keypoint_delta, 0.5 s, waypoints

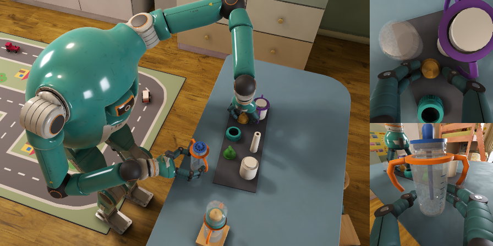R 47 1055 690, 93 21 29, 30 -1 -95, 53, tips 0 -35 146, 12 35 147, -12 34 147. L 233 1067 905, 13 96 23, 84 1 -54, 42, tips 0 30 146, 12 -29 147, -12 -29 146. Base. Camera 1893, 0 77 63, 100 0 0

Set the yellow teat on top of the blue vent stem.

R500500500505500486496500514t500511498i500490498m500491499 L500502501490499507511500493t500492500i500506500m500506500 B500500500
